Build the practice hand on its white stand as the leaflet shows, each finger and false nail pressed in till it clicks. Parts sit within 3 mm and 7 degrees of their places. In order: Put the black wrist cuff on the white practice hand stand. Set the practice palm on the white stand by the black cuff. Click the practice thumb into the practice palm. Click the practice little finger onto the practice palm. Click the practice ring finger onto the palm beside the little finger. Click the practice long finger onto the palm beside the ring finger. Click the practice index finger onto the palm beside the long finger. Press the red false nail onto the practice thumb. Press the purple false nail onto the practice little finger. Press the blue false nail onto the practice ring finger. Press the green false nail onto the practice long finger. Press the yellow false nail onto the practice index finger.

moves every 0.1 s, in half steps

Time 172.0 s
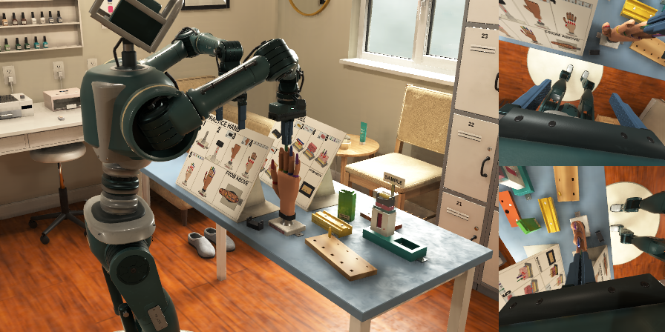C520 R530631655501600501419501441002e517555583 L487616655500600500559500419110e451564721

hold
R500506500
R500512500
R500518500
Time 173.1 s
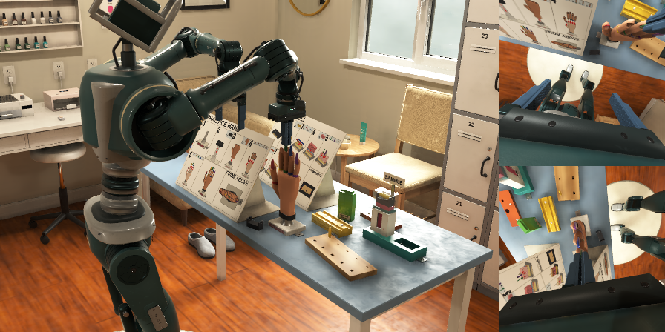C520 R530631655501600502419502441002e517556583 L487616654500600500559500419110e451564721

R500500498
R500494498
R500492500
R500490500
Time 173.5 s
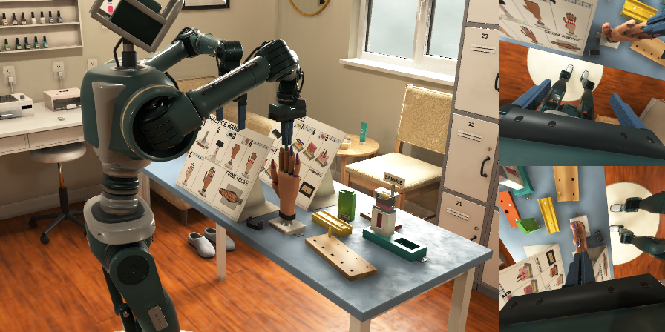C520 R530631655501600501419501441002e517556583 L488616655500600500559500419110e451564721

hold
hold
hold
R500502500
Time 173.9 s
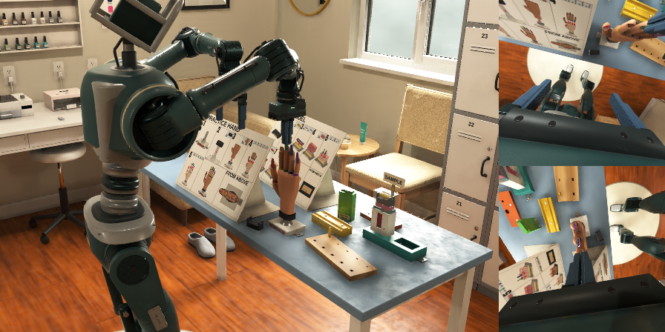C520 R530630655501600501419501441002e517555583 L488615655500600500559500419110e451564721

R500506500500500500514
R500506500
hold
hold
R500498500
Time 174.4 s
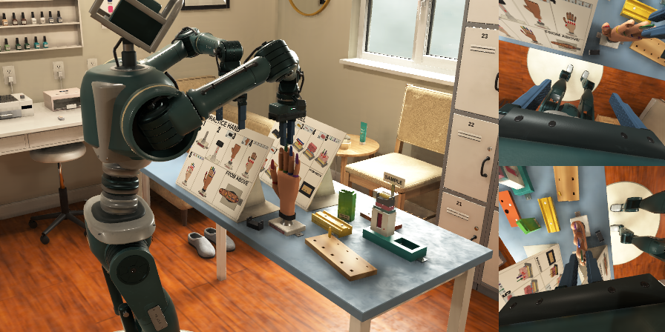C520 R530631655501600501419501441016e517556583 L487615655500600500559500419110e451564721

R500478498
R502458496500494500500e490480495
R513456491500474500500
R524466484500454502500
